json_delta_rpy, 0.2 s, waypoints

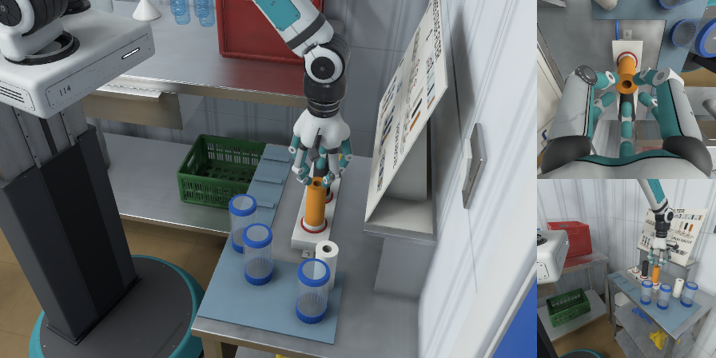R 624 144 180, 0 0 -100, -80 60 0, 42, tips 0 -31 146, 27 -9 146, 16 23 147, -17 23 146, -26 -9 146. Base. Camera 920 -559 807, -39 66 -65, 86 50 -1

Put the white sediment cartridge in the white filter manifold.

{"arm": {"position": {"x": -0.2, "y": -0.5, "z": 38.1}, "rotation": {"roll": 0.0, "pitch": 0.1, "yaw": 0.0}, "grip": 0.29, "thumb": {"thumb_x": 0.0, "thumb_y": -1.1, "thumb_z": 0.0}, "index": {"index_x": 1.3, "index_y": -0.7, "index_z": -0.5}, "middle": {"middle_x": 2.5, "middle_y": 3.0, "middle_z": 0.0}, "ring": {"ring_x": -1.0, "ring_y": 2.0, "ring_z": 0.6}, "little": {"little_x": -3.7, "little_y": -0.8, "little_z": 0.3}}, "base": {"forward": -0.1, "left": 0.0, "turn_left": 0.0}}
